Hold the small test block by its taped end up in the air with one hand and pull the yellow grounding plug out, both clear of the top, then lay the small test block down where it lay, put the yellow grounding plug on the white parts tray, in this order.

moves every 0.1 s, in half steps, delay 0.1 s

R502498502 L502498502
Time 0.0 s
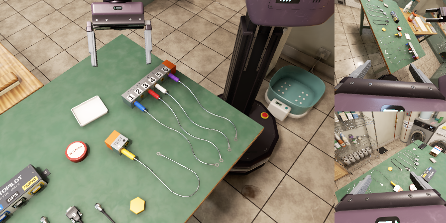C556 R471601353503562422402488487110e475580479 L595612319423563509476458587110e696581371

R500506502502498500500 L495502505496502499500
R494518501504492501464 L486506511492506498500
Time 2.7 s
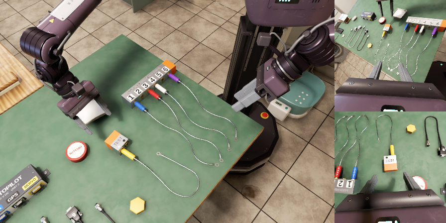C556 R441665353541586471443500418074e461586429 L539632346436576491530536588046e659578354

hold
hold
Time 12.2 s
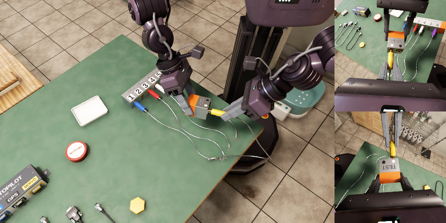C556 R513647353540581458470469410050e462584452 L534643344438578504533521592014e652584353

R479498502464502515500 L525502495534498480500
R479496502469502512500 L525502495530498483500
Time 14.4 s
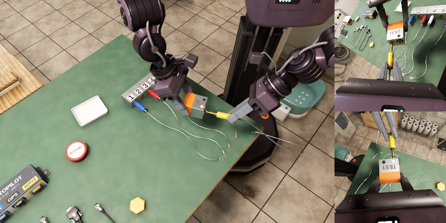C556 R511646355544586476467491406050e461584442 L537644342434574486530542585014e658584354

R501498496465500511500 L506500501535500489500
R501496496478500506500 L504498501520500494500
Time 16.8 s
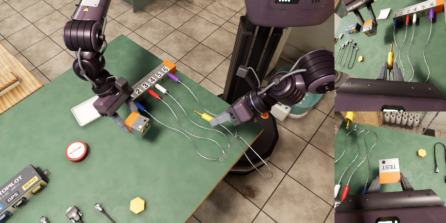C556 R469661349542585467451491414050e461584443 L528655346431573505554546571014e649589353

R428546494509512496500 L504498503
R444558495507510497500
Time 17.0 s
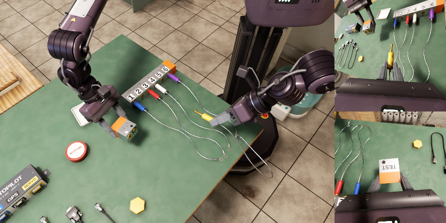C556 R457666347543585469445497416050e460585437 L528655346431573505554546571014e649589353

R466558497504504499500
R485554501502502500500
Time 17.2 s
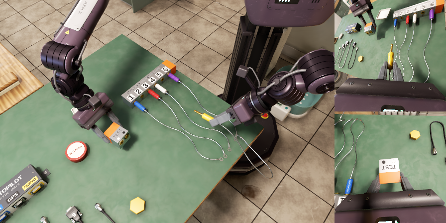C556 R452672347543585469443499418050e461587430 L528655346431573505554546571014e649589353

R498540502
R501526504
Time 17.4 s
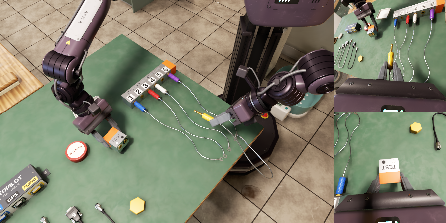C556 R450680346543585470443500418050e461589426 L528655346431573505554546571014e649589353

R503518505e501502484
R504518503500500500518
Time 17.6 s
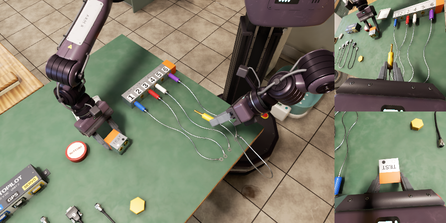C556 R449683347543585470443500418050e461590425 L528655346431573505554546571014e649589353

R502508500
hold
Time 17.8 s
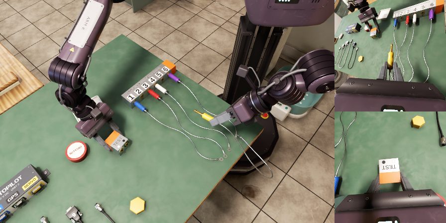C556 R450685346543585470443500418050e461590424 L528655346431573505554546571014e649589353

hold
hold
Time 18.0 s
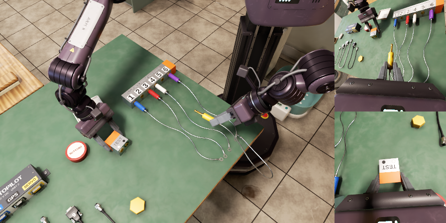C556 R450685346543585470443500418060e461590424 L528655346431573505554546571014e649589353

hold
R504498503
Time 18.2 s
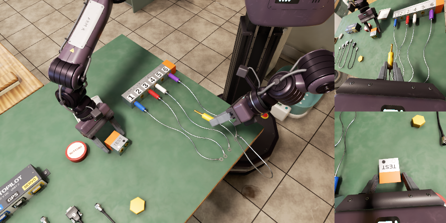C556 R449685347543585470443500418068e461590424 L528655346431573505554546571014e649589353

hold
hold
R496482507
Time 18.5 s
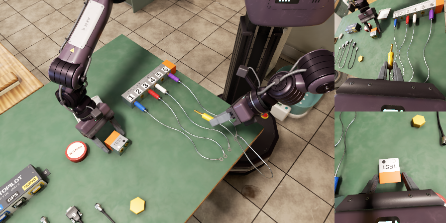C556 R450685347543585470443500418068e461590424 L528655346431573505554546571014e649589353

R487466514
R478446520
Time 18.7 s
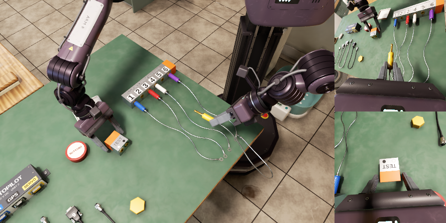C556 R448683347543585470443500418068e461590425 L528655346431573505554546571014e649589353

R479432524
R503420527
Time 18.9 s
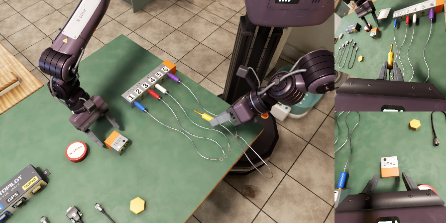C556 R445676349543585470442500418068e461588426 L528655346431573505554546571014e649589353

R533418527500500500500
R567434520
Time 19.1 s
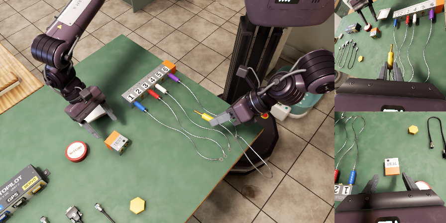C556 R447667352542585470442500418068e460586431 L527655346431573505554546571014e649589353

R594454510498500500500
R605464505498502500500
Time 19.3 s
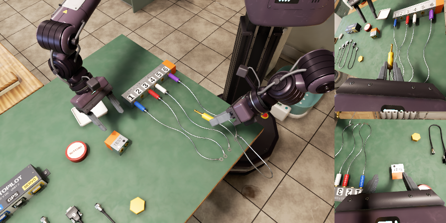C556 R452662354542585470442499418068e460585439 L528655347431573505554546571014e649589353

R605468507498502500478
R605466507e506506532
